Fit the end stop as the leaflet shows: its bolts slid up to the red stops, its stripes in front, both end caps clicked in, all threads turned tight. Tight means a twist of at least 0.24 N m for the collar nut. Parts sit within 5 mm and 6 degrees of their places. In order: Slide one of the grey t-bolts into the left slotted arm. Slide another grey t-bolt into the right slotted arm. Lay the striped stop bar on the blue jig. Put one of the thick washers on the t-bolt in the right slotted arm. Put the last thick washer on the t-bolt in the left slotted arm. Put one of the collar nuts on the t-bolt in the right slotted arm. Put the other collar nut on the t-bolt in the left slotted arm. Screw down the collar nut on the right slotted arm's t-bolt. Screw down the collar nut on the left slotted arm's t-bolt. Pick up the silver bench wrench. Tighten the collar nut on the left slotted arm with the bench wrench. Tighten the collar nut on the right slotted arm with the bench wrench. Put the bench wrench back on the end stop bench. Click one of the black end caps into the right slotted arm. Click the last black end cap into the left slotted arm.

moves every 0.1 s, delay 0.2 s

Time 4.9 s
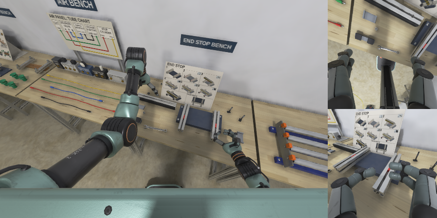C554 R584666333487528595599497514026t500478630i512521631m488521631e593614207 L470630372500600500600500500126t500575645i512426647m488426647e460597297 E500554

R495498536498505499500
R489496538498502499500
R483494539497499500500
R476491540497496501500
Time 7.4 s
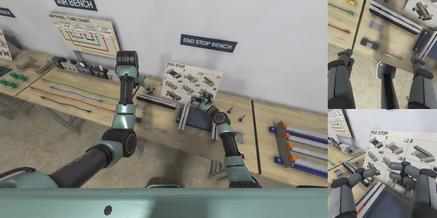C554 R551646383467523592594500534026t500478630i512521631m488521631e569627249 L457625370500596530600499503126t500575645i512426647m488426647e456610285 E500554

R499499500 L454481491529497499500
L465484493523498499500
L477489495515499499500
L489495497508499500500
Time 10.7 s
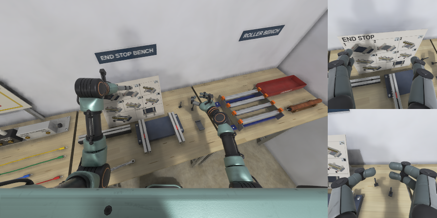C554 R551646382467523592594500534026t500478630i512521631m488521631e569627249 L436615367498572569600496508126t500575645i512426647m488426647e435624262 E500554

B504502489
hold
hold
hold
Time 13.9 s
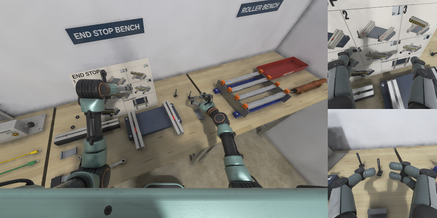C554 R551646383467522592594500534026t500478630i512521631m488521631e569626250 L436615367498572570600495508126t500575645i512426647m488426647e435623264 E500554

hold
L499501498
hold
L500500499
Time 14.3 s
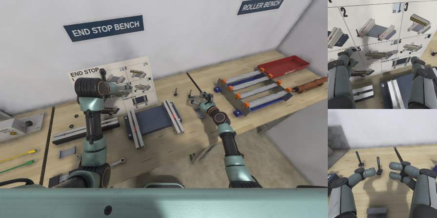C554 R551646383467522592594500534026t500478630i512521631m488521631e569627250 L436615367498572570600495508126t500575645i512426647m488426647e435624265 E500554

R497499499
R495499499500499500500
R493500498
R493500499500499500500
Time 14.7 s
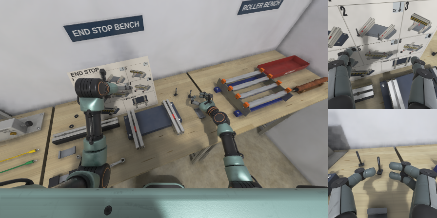C554 R550646383466523591594500535026t500478630i512521631m488521631e569627250 L436615367498572570600496508126t500575645i512426647m488426647e435624265 E500554

R494500499
hold
hold
hold
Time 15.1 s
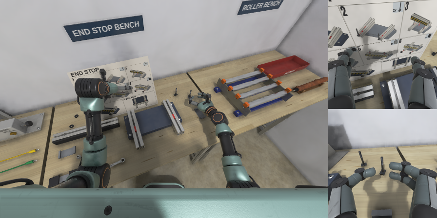C554 R548646383465523591594500535026t500478630i512521631m488521631e567627250 L436615367498572570600496508126t500575645i512426647m488426647e435624265 E500554

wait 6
R501499499
hold
hold
hold
R499501504500497500500
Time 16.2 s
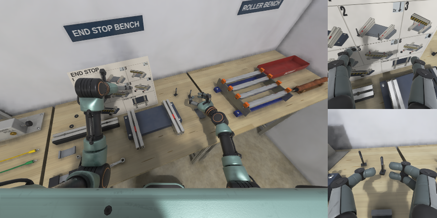C554 R548646383465523591594500535026t500478630i512521631m488521631e567627250 L436615367498572570600496508126t500575645i512426647m488426647e435624265 E500554

R498504509500493500500
R496507519500488500500
R494509524500486499500
R492506525501490499500
R491505519
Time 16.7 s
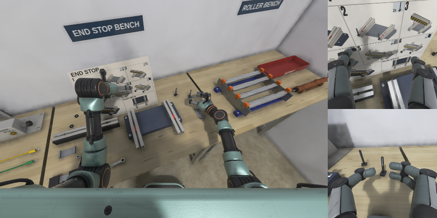C554 R547649390453523585588500548026t500478630i512521631m488521631e570624261 L436615367498572570600496508126t500575645i512426647m488426647e435624265 E500554

R491503513
R493501509
R496500505
hold
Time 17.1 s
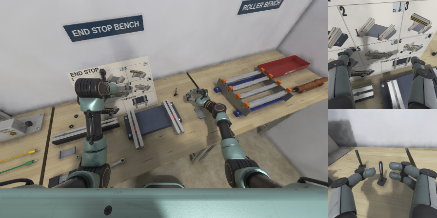C554 R543651397450522584586499551026t500478630i512521631m488521631e568621270 L436615367498572570600495508126t500575645i512426647m488426647e436624265 E500554

hold
hold
hold
hold
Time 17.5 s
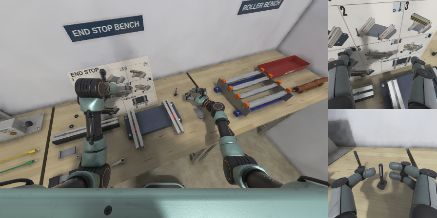C554 R543651397450522584586499551026t500478630i512521631m488521631e567621270 L436615367498572570600495508126t500575645i512426647m488426647e435624265 E500554

hold
Rt500505500i500495500m500495500
hold
Rt500505500i500495500m500495500
Rt500503500i500495500m500495500
Rt500502500i500495500m500495500
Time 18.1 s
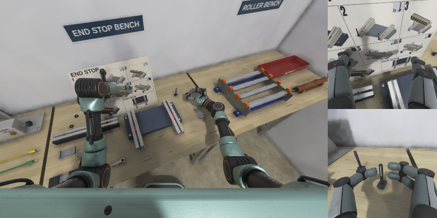C554 R543651397450523584586499551017t500483630i512517631m488517631e567621270 L436615367498572570600496508126t500575645i512426647m488426647e435624265 E500554

Rt500502500i500495500m500495500
Rt500503500i500495500m500495500
Rt500504500i500495500m500495500
Rt500504500i500495500m500495500
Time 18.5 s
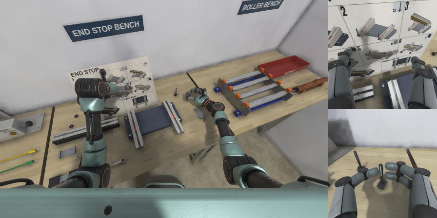C554 R543651397450523584586499551009t500485630i512511631m488511631e567621270 L436615367498572570600496508126t500575645i512426647m488426647e435624265 E500554

Rt500504500i500495500m500495500
Rt500500499i500499499m500499499
Rt500503497i500497498m500497498
Rt500507495i500495496m500495496
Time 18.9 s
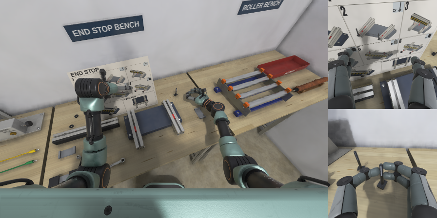C554 R543651397450523584586499551004t500487631i512508632m488508631e567621270 L436615367498572570600496508126t500575645i512426647m488426647e435624265 E500554

Rt500509494i500494496m500494496
Rt500508495
Rt500508496i500493497m500493497
hold
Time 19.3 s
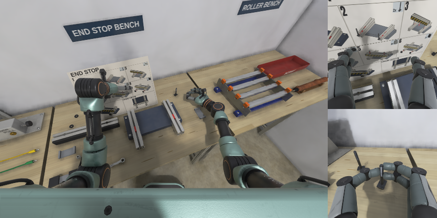C554 R543651397450523584586499551002t500489628i512508630m488508630e567621270 L436615367498572570600496508126t500575645i512426647m488426647e435624265 E500554

hold
R499492498i500493496m500493496
R499485495
R498481482500498500500
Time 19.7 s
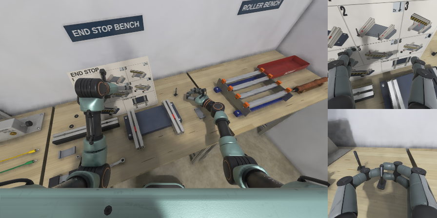C554 R543651397450523584586499551002t500489628i512507631m488508630e567621270 L436615367498572570600496508126t500575645i512426647m488426647e435624265 E500554

R497482466500496501500
R496486452500495501500
R495490444500495500500
R494493441500494500500
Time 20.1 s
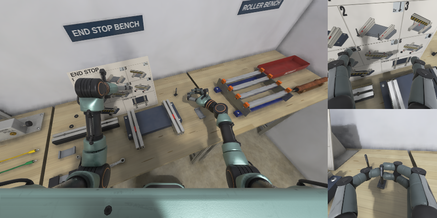C554 R541644382446523581583500556002t500489628i512507630m488508630e570625258 L436615367498572570600495508126t500575645i512426647m488426647e435624265 E500554

R494494441501494500500
R494494441501494500500
R494494440501494501500
R494493441500493501500
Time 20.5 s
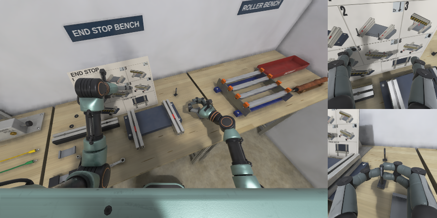C554 R539642361441523577579499561002t500489628i512507630m488508630e575627236 L436615367498572570600495508126t500575645i512426647m488426647e435624265 E500554

R494494442500493500500
R494494441500494500500
R494494442501494501500
R494494441501494501500
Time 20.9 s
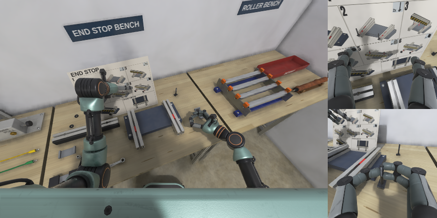C554 R537639337434523572574500567002t500489628i512507630m488508630e584621216 L436615367498572570600495508126t500575645i512426647m488426647e435624265 E500554

R494494442500494500500
R495494445500494500500
R495494452500495500500
R496496465500496500500
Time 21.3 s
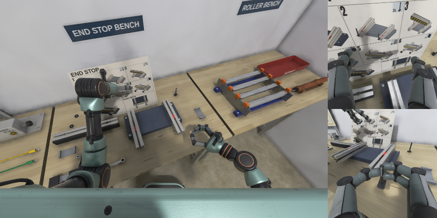C554 R534637311428523566567500574002t500489628i512507630m488508630e594609198 L436615367498572570600495508126t500575645i512426647m488426647e435624265 E500554

R497497478
R498499489
R499499496501499501500t500507497i500492495m500492495
hold
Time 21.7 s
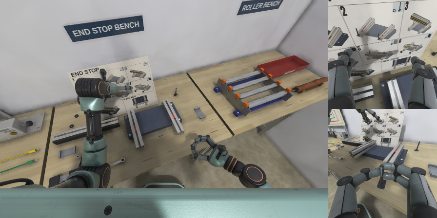C554 R533636302427523564566500576002t500489628i512507630m488508630e599601192 L436615368498572570600496508126t500575645i512426647m488426647e435624265 E500554

hold
hold
hold
hold
hold
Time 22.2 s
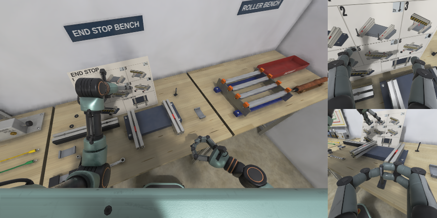C554 R533636303426522563565500576002t500489629i512507630m488507630e599601192 L436615368498572570600496508126t500575645i512426647m488426647e435624265 E500554

hold
R496499502500502499500
R492500507499504498500
R484500515499507497500
R479499522499509496500
R478499525499509496500
R480500526499508496500
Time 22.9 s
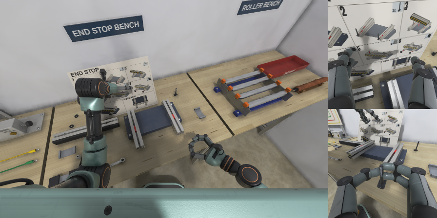C554 R529636307431525568570498571002t500489629i512507630m488507630e579610190 L436615367498572570600496508126t500575645i512426647m488426647e435624265 E500554

R486500522499505497500
R492500518
R496500511500500500500
R498499506
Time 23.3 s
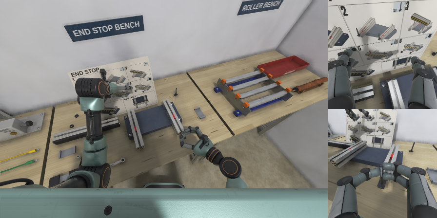C554 R522637318440528574577496564002t500489629i512507630m488507630e557617195 L436616367498572569600495508126t500575645i512426647m488426647e436624265 E500554

R498499504
R498499504
hold
hold
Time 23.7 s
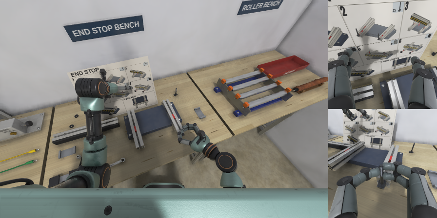C554 R520637321439528574577496564002t500489629i512507630m488507630e554619198 L436615367498572570600495508126t500575645i512426647m488426647e436624265 E500554

hold
hold
R500499499
hold
hold
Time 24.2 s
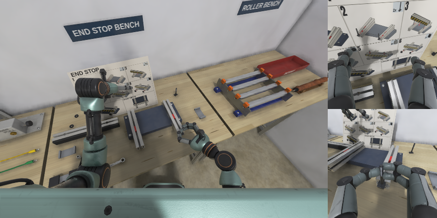C554 R520637321439528574577496564002t500488629i512507630m488507630e554619198 L436615367498572570600495508126t500575645i512426647m488426647e436624265 E500554

R504497502
R510493507 L500499499
R519487515
R527480522501501500500t500508496m500495497
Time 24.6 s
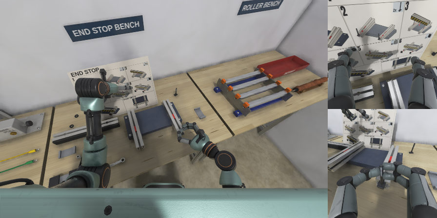C554 R522637323439529574576496564002t500488630i512507631m488505629e558620200 L436615367498572570600495508126t500575645i512426647m488426647e436624265 E500554

R534478529t500515491i500497498m500499500
R533483527t500509495i500498501m500498501
R524486519500501500500i500497500
R510491507m500497500
